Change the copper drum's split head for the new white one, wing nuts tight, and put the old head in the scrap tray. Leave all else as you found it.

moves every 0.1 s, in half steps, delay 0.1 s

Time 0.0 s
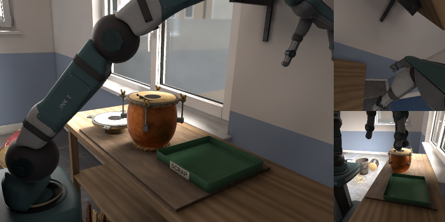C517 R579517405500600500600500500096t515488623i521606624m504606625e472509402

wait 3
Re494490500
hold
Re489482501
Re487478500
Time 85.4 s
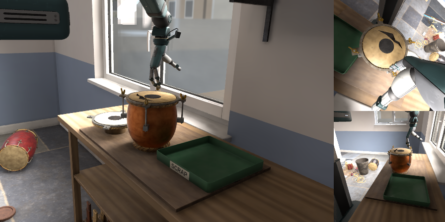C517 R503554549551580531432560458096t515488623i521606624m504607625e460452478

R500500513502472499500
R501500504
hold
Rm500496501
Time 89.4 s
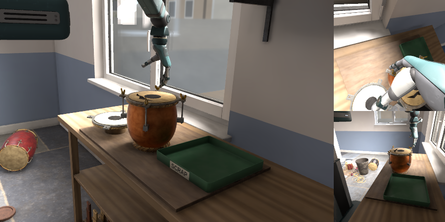C517 R485554558444580522574560470096t515488623i521606624m503610624e459455479

R475500473500384500500m502494501
R481500467500384500500
R488500463500384500500m501494502
R498500460500384500500m501494502
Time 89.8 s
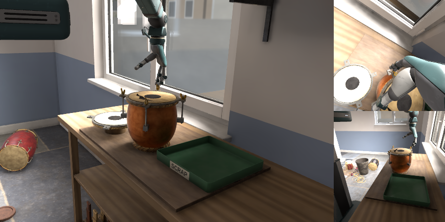C517 R480554551446580473571560536096t515488623i521606624m505608625e457453480

R506498460500384500500m500498501
R516498463500384500500m499502499
R523500467500384500500
R529500473500384500500
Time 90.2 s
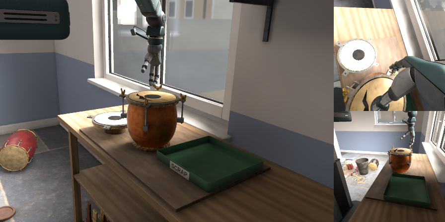C517 R482554541485580442521560577096t515488623i521606624m505604626e457449479

R536500480500384500500m499501500
R540500487500384500500
R542500494500384500500
R541498504498386499500
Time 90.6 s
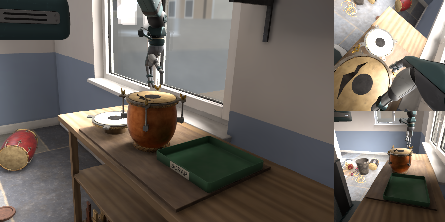C517 R491554537534580450456560567096t515488623i521606624m504606625e458447478

R538498514498386499500
R535500523500384500500
R528500523500396500500
R510492509500460500500
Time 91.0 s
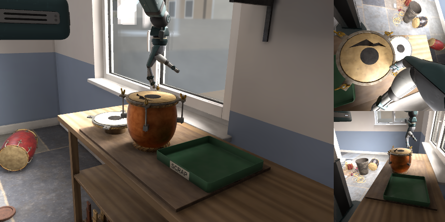C517 R500554541560580491421560512096t515488623i521606624m504606625e460449478

R492482491500528500500
R486470485500554500500
R485466487500550500500
R492476493500530500500
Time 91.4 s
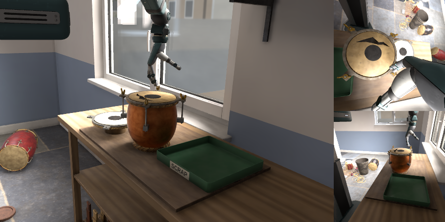C517 R500550541559580489422560515096t515488623i521606624m504606625e459444477

R497492497500512500500
hold
hold
R507494471502548499500
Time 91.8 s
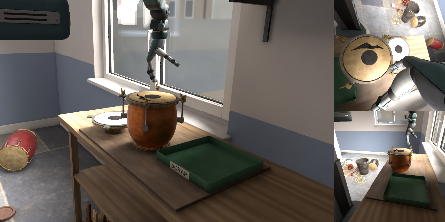C517 R499548540558580484423560522096t515488623i521606624m504606625e459443477

R516490442504598499500
R516490434506620500500
R512492441508622500500
R509496450510622501500
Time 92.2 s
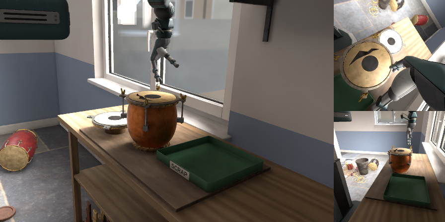C517 R501547530542580458447559561096t515488623i521606624m504606625e462437473

R507500456510622503500
R509504465510620503500
R513506473511620504500
R519510479513620506500
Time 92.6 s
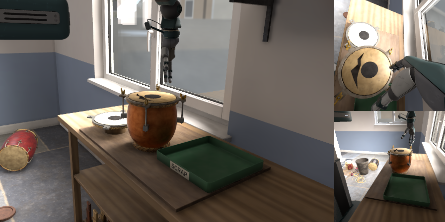C517 R501547520495584446515554583096t515488623i521606624m504606625e466429467

R524510484513620506500
R531514489514620509500
R532514491515612507500
R523508494509570505500
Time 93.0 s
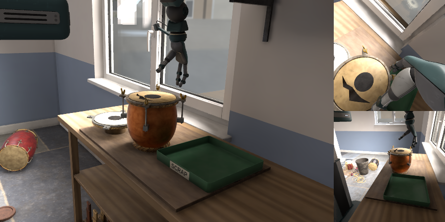C517 R505550518453587484577549540096t515488623i521606624m504606625e471427462

R509502499504528501500
hold
hold
R500516500500498500500
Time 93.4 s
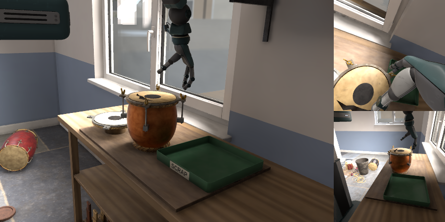C517 R507550518450586498584549524096t515488623i521606624m504606625e471426462

R500532500
R500534500
R501522498498492499500
R493512488495452494500
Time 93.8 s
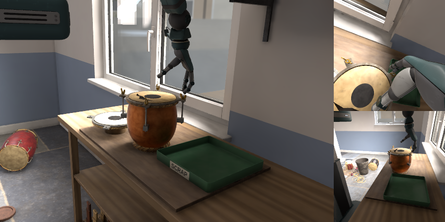C517 R507556518450586497583550525096t515488623i521606624m504606625e473431463

R489506476491408489500
R490502465490384486500
R495500461488380484500
R503500457488380486500
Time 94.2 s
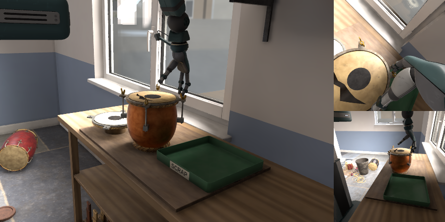C517 R506557512466588468562547563096t515488623i521606624m504607625e472430463

R514500456488380486500m501497500
R526498464488380486500
R533498475486380485500m502495501
R540496485486378485500
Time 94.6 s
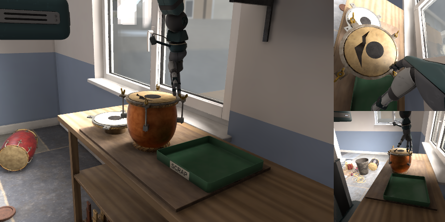C517 R511557503521585451490551585096t515488623i521606624m503610624e472428462

R544494493486380485500m502494501
R543494503488380486500m501494501
R543494511488380486500
R540494521488380486500m500494501
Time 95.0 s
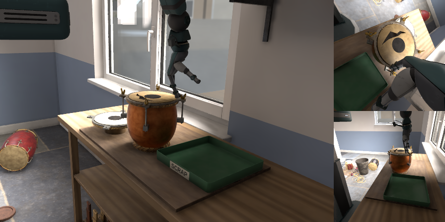C517 R520556503558578476440561552096t515488623i521606624m505608625e473428462

R535494530488380486500
R525494535488380486500
R518494537490388486500m499494502
R511496526495428490500
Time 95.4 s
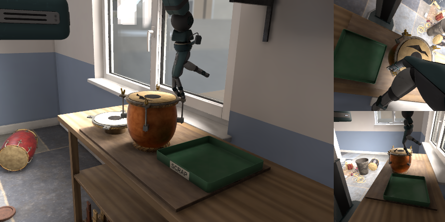C517 R527554511565571526430570484096t515488623i521606624m505607625e474430462

hold
R503500503501496498500
hold
hold
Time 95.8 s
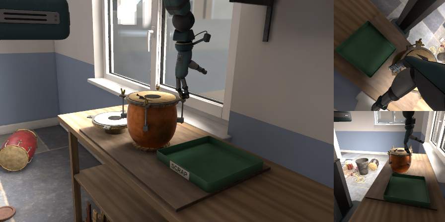C517 R528554515556570544442571461096t515488623i521606624m505606626e474430462

Rm499495500
hold
R501498498502510501500m499496500
R500494485506550506500
